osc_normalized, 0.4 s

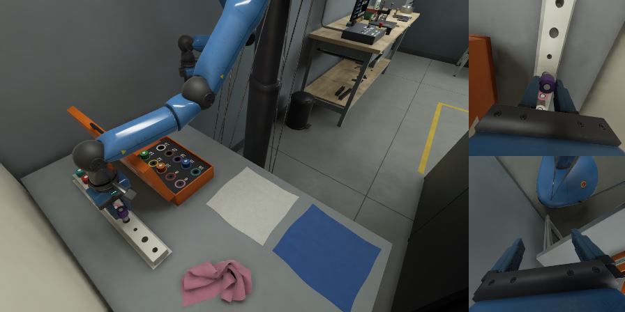R 190 -211 132, 0 0 -100, 0 100 0, 94. L 598 389 102, 0 0 -100, 91 42 0, 31. Base. Camera 474 871 701, -33 -64 -69, -90 43 4

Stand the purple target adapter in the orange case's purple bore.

[0.000, 0.000, 0.000, 0.000, 0.000, 0.000, -1.00, -0.159, 0.404, 0.088, 0.000, 0.000, 0.000, 1.00, 0.000, 0.000, 0.000]
